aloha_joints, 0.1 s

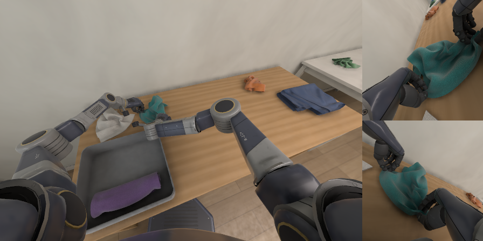R joints -15 75 -111 62 32 -72 113, 554 119 819, 23 2 -97, 96 -18 23, 4, tips 16 39 122, 20 58 125, 4 56 124, -13 53 122, -27 55 109. L joints 42 69 -90 44 112 -41 -65, 668 279 817, 17 -3 -99, -69 71 -14, 0, tips 16 -42 123, 22 -57 126, 4 -56 125, -13 -50 121, -27 -53 109. Torso joints 572. Base. Head 0 52. Camera 109 2 1427, 62 0 -79, 0 -100 0
[0.739, 1.196, -1.571, 0.772, 1.961, -0.724, -1.126, 0.00, 0.016, -0.042, 0.123, 0.022, -0.057, 0.126, 0.004, -0.056, 0.125, -0.013, -0.050, 0.121, -0.027, -0.053, 0.109, -0.266, 1.312, -1.940, 1.074, 0.565, -1.259, 1.968, 0.04, 0.016, 0.039, 0.122, 0.020, 0.058, 0.125, 0.004, 0.056, 0.124, -0.013, 0.053, 0.122, -0.027, 0.055, 0.109, 0.572, 0.000, 0.000, 0.000, -0.002, 0.902]

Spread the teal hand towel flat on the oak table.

[0.729, 1.198, -1.565, 0.754, 1.969, -0.744, -1.138, 0.00, 0.017, -0.059, 0.116, 0.020, -0.043, 0.121, 0.005, -0.051, 0.123, -0.013, -0.050, 0.121, -0.027, -0.053, 0.109, -0.264, 1.314, -1.938, 1.075, 0.569, -1.258, 1.964, 0.00, 0.017, 0.055, 0.116, 0.020, 0.046, 0.121, 0.004, 0.051, 0.122, -0.013, 0.053, 0.122, -0.027, 0.054, 0.109, 0.572, 0.000, 0.000, 0.000, 0.000, 0.902]
